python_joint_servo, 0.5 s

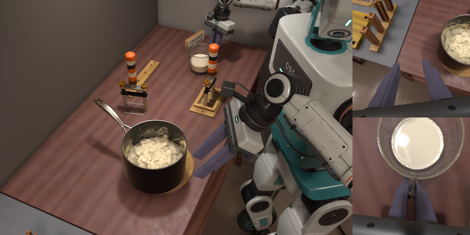R joints 108 133 -106 111 -96 86 -51, 171 -586 49, 13 8 -99, 50 -86 0, 12. L joints 126 60 -95 133 -90 82 64, 433 196 304, 56 -9 -83, -17 -99 0, 44. Torso joints 394. Base. Camera 587 686 941, -14 -71 -69, -98 19 0
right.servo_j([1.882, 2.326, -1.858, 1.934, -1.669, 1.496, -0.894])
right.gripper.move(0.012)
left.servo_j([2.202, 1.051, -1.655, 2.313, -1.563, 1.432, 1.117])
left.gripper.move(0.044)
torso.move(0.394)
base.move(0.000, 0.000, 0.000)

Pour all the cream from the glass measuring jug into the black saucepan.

right.servo_j([1.884, 2.180, -1.737, 2.018, -1.560, 1.617, -0.846])
right.gripper.move(0.000)
left.servo_j([2.201, 1.054, -1.655, 2.315, -1.564, 1.430, 1.117])
